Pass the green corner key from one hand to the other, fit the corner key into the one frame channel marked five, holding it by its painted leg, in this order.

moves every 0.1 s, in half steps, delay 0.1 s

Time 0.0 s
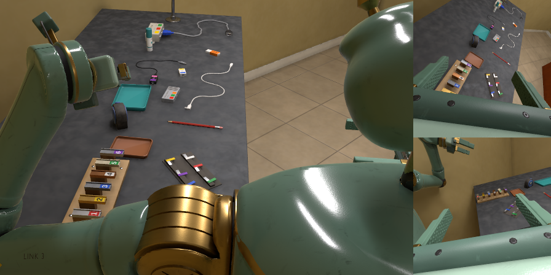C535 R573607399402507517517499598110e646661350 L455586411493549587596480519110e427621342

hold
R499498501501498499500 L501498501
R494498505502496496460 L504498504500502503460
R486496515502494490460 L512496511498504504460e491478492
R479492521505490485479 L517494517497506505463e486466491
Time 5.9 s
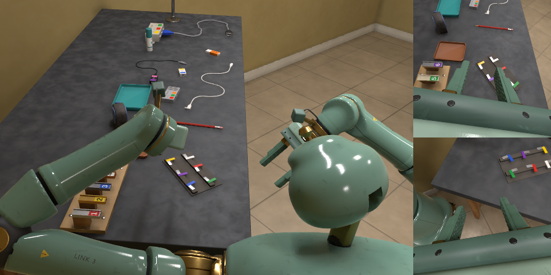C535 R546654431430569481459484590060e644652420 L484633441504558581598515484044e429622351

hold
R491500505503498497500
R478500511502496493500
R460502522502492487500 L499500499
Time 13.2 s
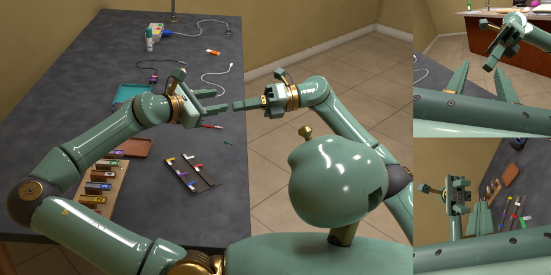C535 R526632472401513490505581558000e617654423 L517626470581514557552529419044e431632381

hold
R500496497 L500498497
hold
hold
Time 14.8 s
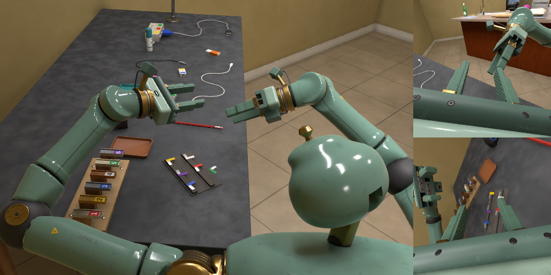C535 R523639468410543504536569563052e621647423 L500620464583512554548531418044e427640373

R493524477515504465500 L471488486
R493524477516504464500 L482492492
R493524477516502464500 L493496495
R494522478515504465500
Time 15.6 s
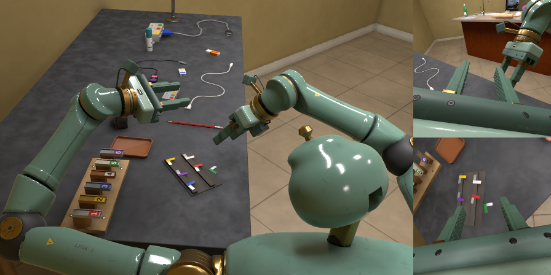C535 R519650458443579522564526572060e614628419 L493618461584512554548531418044e426643370

R491526484513504470500
R489530491510504475500
R489534499507502483500
R487534503505500490500
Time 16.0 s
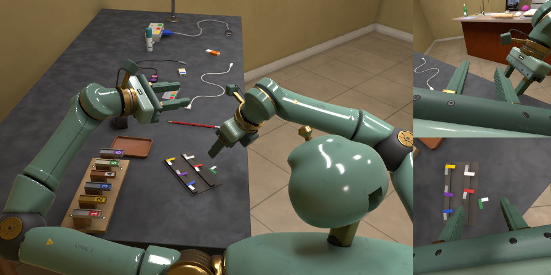C535 R517657455462587531569504572060e605623415 L493618461584512554548531418044e426643370

R490528506
R494518505
hold
R499500499
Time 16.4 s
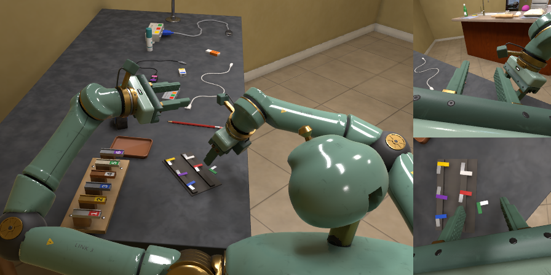C535 R515663457466588532569500572060e601625415 L493618461584512554548531418044e426643370

hold
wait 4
L500496497
hold
hold
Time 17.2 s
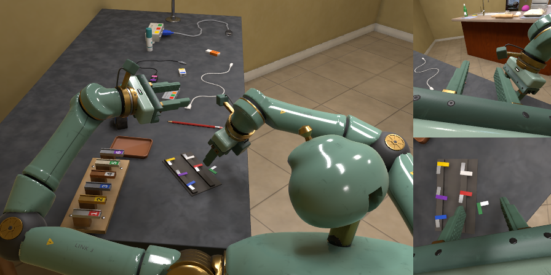C535 R515663457466588532569500572060e601625415 L493618461584512554548531418044e426643370

hold
R498506504500500500460
R494514511500500500460
R489524518501502499460
R487530522501502499485
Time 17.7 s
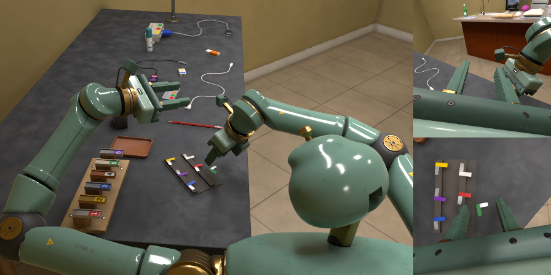C535 R514665458466588532569500572031e600626415 L493618461584512554548531418044e426643370

R492528518
R498522507
R507512499
R515506492
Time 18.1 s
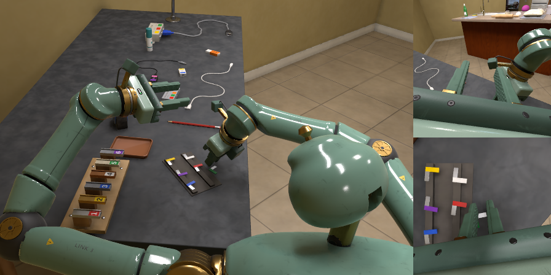C535 R512671461467589533570500571016e597630415 L493618461584512554548531418044e426643370

R520502490
R522502489
R523502487
R522500489
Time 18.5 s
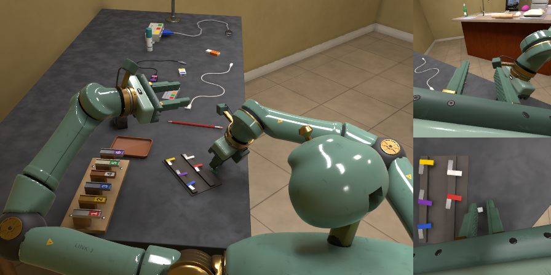C535 R516672460467588533570499571016e602630417 L493618461584512554548531418044e425643370

R518500490
R513498494
R506492495499500499500
R502486493497500497500
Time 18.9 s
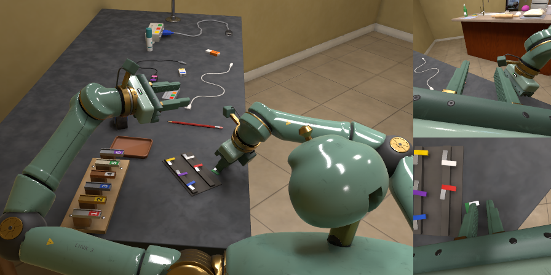C535 R520672458467588533570499571016e607629418 L493618461584512554548531418044e426643370

R501486477489500491500
R505490466483500483500
R503494465484500482500
R503498473487500485500
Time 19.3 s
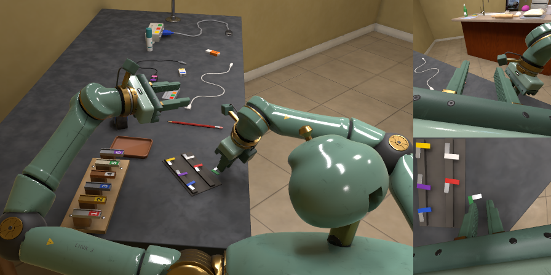C535 R520670454473593527570500571016e603626416 L493618461584512554548531418044e426643370

R502498485
R500498494497500497500
hold
hold
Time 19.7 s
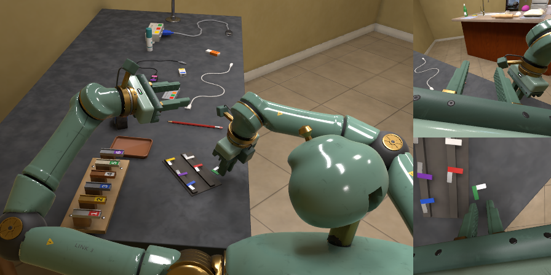C535 R521669450479596521570500572016e600624414 L493618461584512554548531418044e426643370

R492498509504500504500
R482498524508500509500
R471500539512500513500
R468500545515500516500
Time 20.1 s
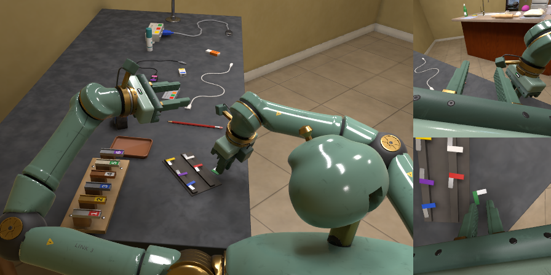C535 R519669453477594523570500572016e599625414 L493618461584512554548531418044e426643370

R474506534511500512500
R486510518508500506500
R494510505
R499508501
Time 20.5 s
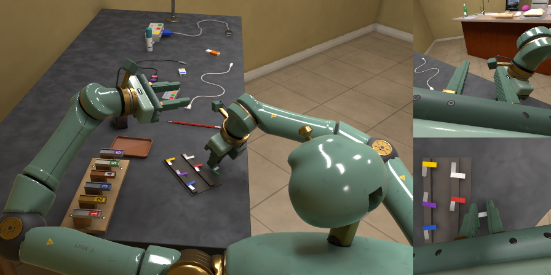C535 R513671460469590530570500571016e596629415 L493618461584512554548531418044e426643370

hold
hold
hold
R500500497
R503502497
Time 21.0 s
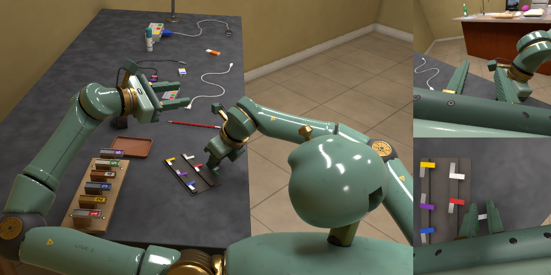C535 R513672461469590531570500571016e596630415 L493618461584512554548531418044e426643370

R506502495
R510502494
R516504491
R520504490
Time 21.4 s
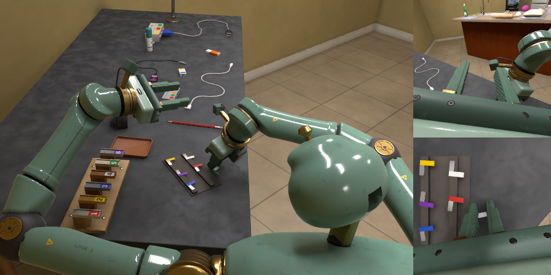C535 R514672460468590531570500571016e598630416 L493618461584512554548531418044e425643370

R522504489
R520504490
R518504490
R515504492
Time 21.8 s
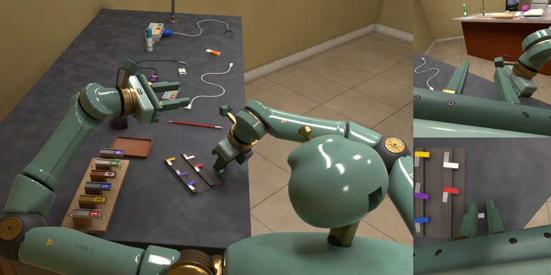C535 R518672458468589531570500571016e603629417 L493618461584512554548531418044e426643370

hold
hold
R503504497499500499500
hold
R503504497499498499500
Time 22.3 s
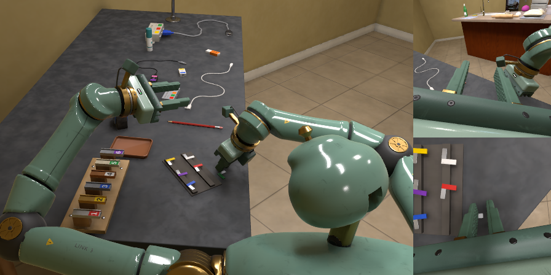C535 R519672458468589531570500571016e605629417 L493618461584512554548531418044e425643370

R499504493497488497500
R495504488497480497500
R499504484497484497500
R507504483
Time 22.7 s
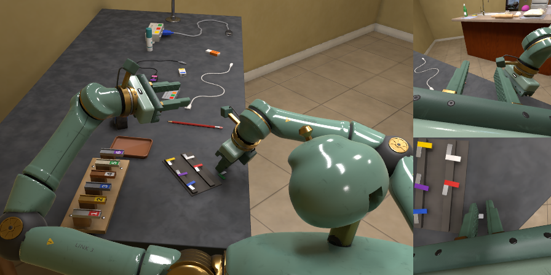C535 R519672457466590528564500577015e606629417 L493618461584512554548531418044e426643370

R512504484 L500498497
R514504485
R511498488
R506492489498500494500
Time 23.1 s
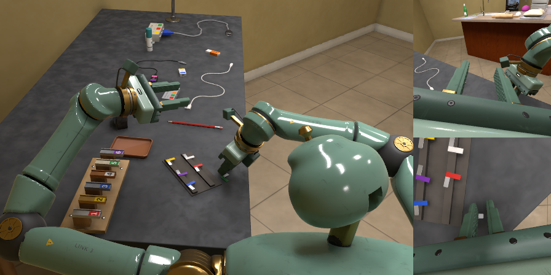C535 R521672454466590527563501578016e608629418 L493618461584512554548531418044e425643370

R507486481492500488500
R509484468488500484500
R510488467487500485500
R509494474489500488500
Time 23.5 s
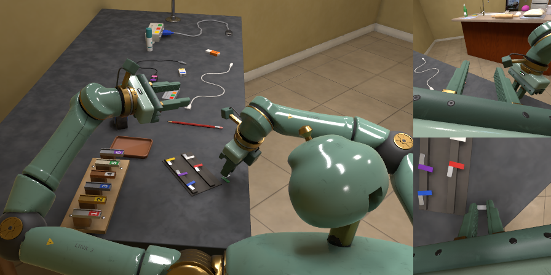C535 R523670449473594521562500578016e606625416 L493618461584512554548531418044e426643370

R505498485493500493500
hold
hold
hold
R499500499500506500497
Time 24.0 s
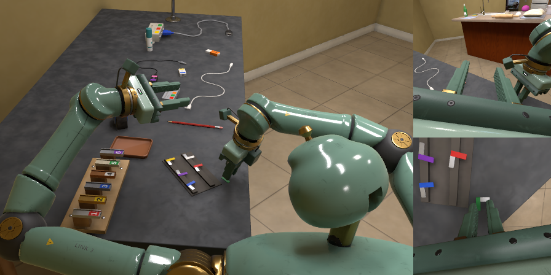C535 R523669447478596517562500578016e604623415 L493618461584512554548531418044e426643370

R495502497501514499500
R493504495503522500500
R493506495501526501500
R493510495501520501500
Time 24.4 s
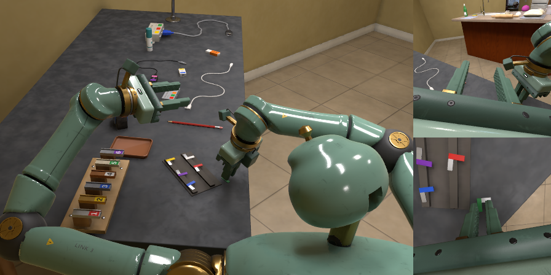C535 R523670446480596520570500572013e603623414 L493618461584512554548531418044e426643370

R495510497501512499500
R499510499500506500500
R501506499
R501504499
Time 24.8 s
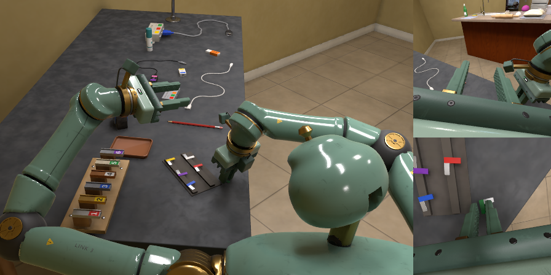C535 R521672446482596522577500564013e601624414 L493618461584512554548531418044e426643370

hold
hold
R501502499501500499494
hold
R501502499
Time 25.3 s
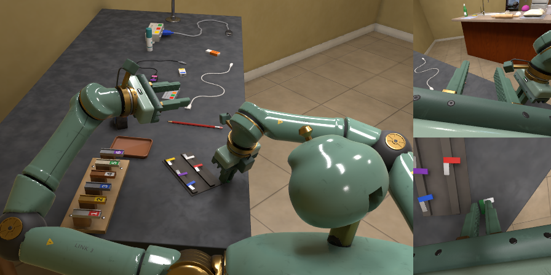C535 R521672446482596523577500564007e601624414 L493618461584512554548531418044e425643370

R501502499499500499500
R501502499499500499497
hold
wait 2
R501494499
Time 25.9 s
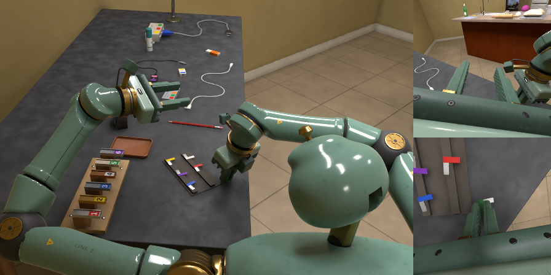C535 R521672446482596523577499563007e601624414 L493618461584512554548531418044e426643370

R503486497500500500500 L502500496
R502472496500500503500 L502498493
R500460494498500507500 L502498490500502503500
R496456493495500515500 L503498489
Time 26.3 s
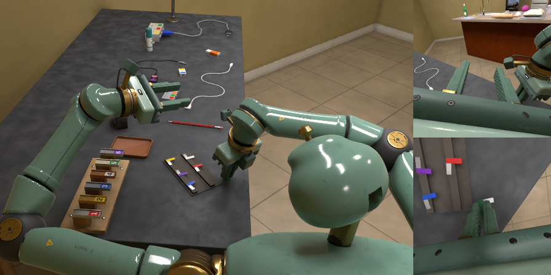C535 R522669445481596522577501563007e602622414 L493618460584512553548531418044e425643370

R492458491492500521500 L504498486500502503500
R488464489490500528500 L504498483500502503500
R486468491488500532500 L504498483498502504500
R486470491487500536500 L505498482498502504500
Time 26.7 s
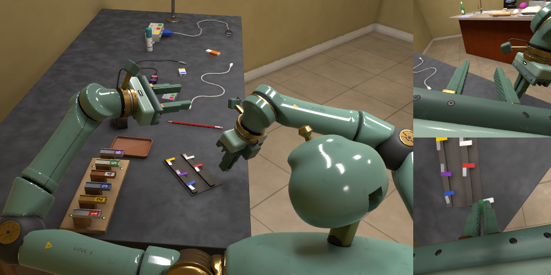C535 R520660444465592517576518563007e607622415 L494618457584514552546531417044e425643369

R485470489487500536500e540544521 L507498478498504504500
R485470489487500536500 L506498473498504504500
R485470489487500536500 L507498472498504504500
R486468491487500536500 L509500471498506507500
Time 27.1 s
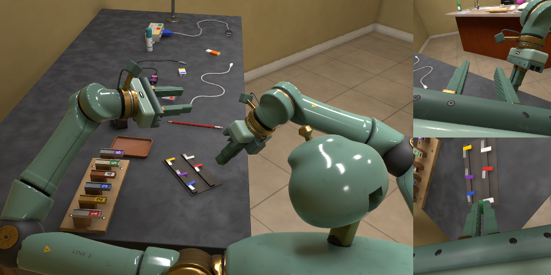C535 R517654442441581508568543559007e615630419 L495617453585518550543532415044e425644368

R488468489488500535500 L509498468498506507500
R488466489488500535500 L508498466498504507500
R487466488487500536500 L509498465498504507500
R486466491487500536500 L508498466498506507500
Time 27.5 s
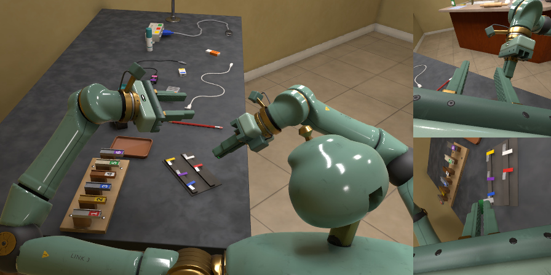C535 R514647440423563502554565554007e620640422 L497618446586523547539532414044e424646366

R486466491487500536500 L508498466497506505500
R489466491487500536500 L507498469497504505500
R491464490487500536500 L507498472498504507500
R491464490487500536500 L507498475498504507500
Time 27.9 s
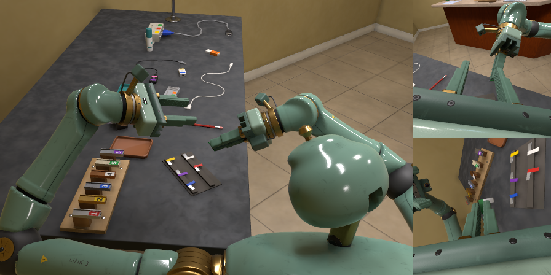C535 R512639439409540497534582546007e622651423 L498617439586527543534532412044e424646365

R489464491487500536500 L506498476498504504500
R489464491487500536500 L505498479498504504500
R492464491489500536500 L505498482498504504500
R492464491489500536500 L505498482
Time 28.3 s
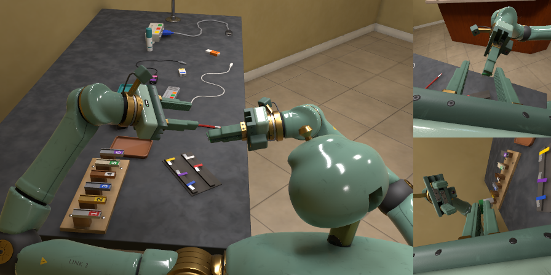C535 R510632437401515494511592537007e621663422 L500617435586531540530532410044e424647365

R493464493488500535500 L504500486500502503500
R493468493488500532500 L502500487
R495472494490500528500 L502498490499502501500
R498478494492500521500 L502498493
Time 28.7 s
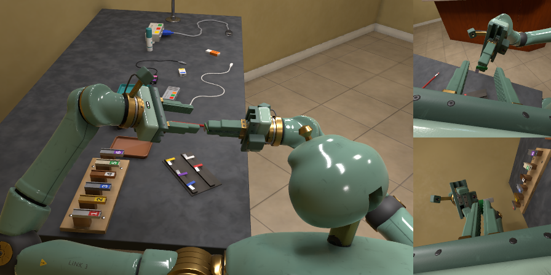C535 R509625436401490494489595529007e617674420 L500617432586532539529533410044e424647364

R498486494495500512500 L502498496
hold
R500498497500500503500
hold
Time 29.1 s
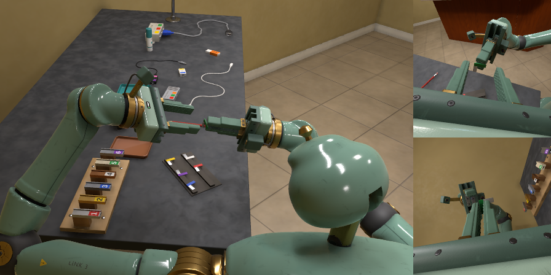C535 R508622436402482495481595526007e614678418 L501617432586533538528532410044e424647364

hold
L506502500500500500492
L512504505500498500500
L521508511500496500500
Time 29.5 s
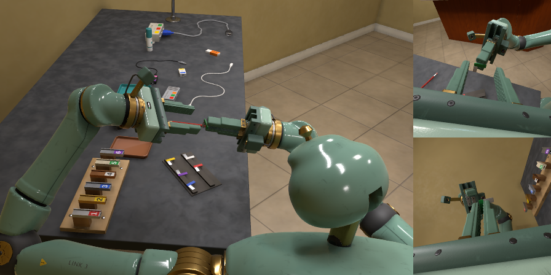C535 R508622436402481495481594526007e614678418 L501618432586533539528532410036e424647364

L525512513500496500500
L525510510
L521508508
L515506505
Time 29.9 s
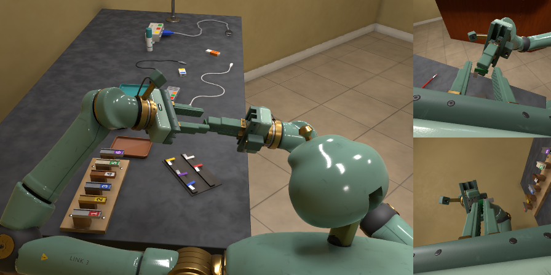C535 R508623436402481495481594526007e614678418 L506620435585533540530532410036e424645366

L508502503
hold
L501498499
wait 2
L500498497500498500482
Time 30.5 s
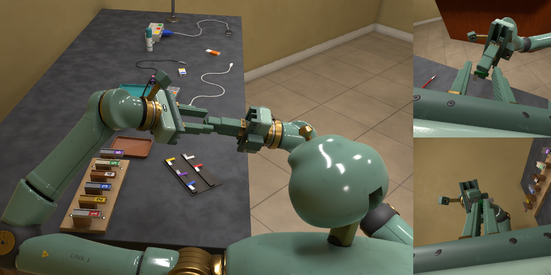C535 R508623436402481495481594526007e614678418 L508621436585533540530532410036e425644366

hold
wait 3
L500498500500500500492
hold
hold
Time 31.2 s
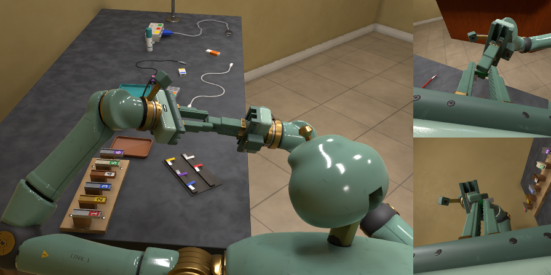C535 R508622436402481495481594526007e614678418 L508621436585533541531532410024e425644366

R500498497501500499511
hold
R500498497500500500500
hold
R501498499
R510500499
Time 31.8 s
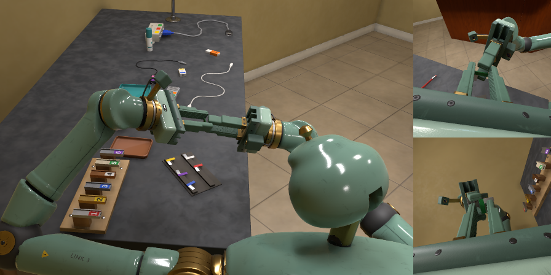C535 R508622436402482495481595527018e614678418 L508620436585533541531532410024e425644366

R521502500 L500500497
R541506501 L499502499500500503500
R561510502 L494506500498502507500
R581510500 L489514502495502515500
